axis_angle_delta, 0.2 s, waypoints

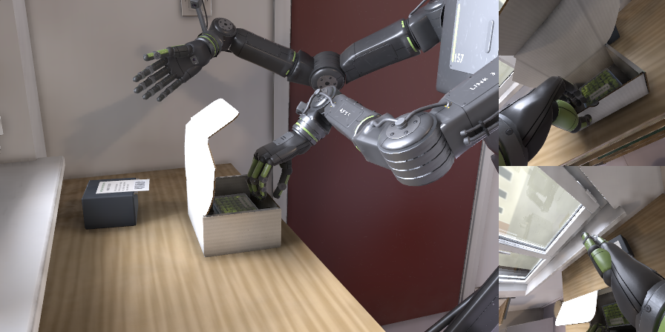R 671 -181 335, 2 98 -17, 91 -9 -40, 29, tips 55 104 74, 27 143 97, 4 153 102, -18 145 98, -40 122 85. L 487 -53 90, 13 3 -99, -98 -17 -13, 26, tips 15 -26 124, 20 -67 126, 4 -67 125, -12 -67 121, -28 -70 109. Base. Camera 614 893 458, -9 -95 -31, -100 9 -1

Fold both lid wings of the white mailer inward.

right position: 0.0 0.0 0.0; rotation: -0.95 -0.30 0.01 0.1; gripper: 3.0; thumb: 0.0 0.0 0.0; index: 0.0 0.0 0.0; middle: 0.0 0.0 0.1; ring: 0.1 0.0 0.0; little: 0.0 0.0 0.0
left position: -0.8 0.7 2.4; rotation: 0.22 0.16 -0.96 0.5; gripper: 2.6; thumb: 0.0 0.0 0.1; index: 0.0 -0.1 0.0; middle: 0.0 0.0 0.0; ring: 0.0 0.0 0.0; little: 0.0 0.0 0.0
base: 0.0 0.0 0.0
